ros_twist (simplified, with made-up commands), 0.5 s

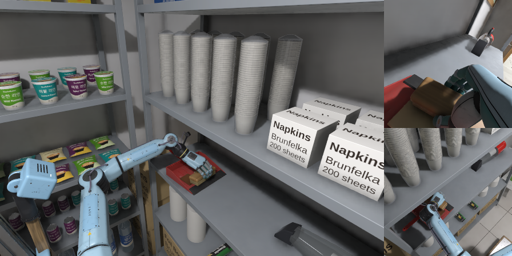R 846 215 48, 39 -12 -91, 27 -93 24, 54, tips 15 10 124, 21 80 125, 4 78 126, -12 76 122, -27 75 109. Camera 228 -498 741, 54 72 -43, 80 -60 1

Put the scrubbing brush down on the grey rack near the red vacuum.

twist: {linear: {x: -0.005, y: -0.088, z: 0.060}, angular: {x: 0.01, y: 0.01, z: 0.09}}
gripper: {position: 0.039}
thumb: {thumb_x: 0.000, thumb_y: 0.000, thumb_z: 0.000}
index: {index_x: 0.000, index_y: 0.000, index_z: 0.000}
middle: {middle_x: 0.000, middle_y: 0.000, middle_z: 0.000}
ring: {ring_x: 0.000, ring_y: 0.000, ring_z: 0.000}
little: {little_x: 0.000, little_y: 0.000, little_z: 0.000}
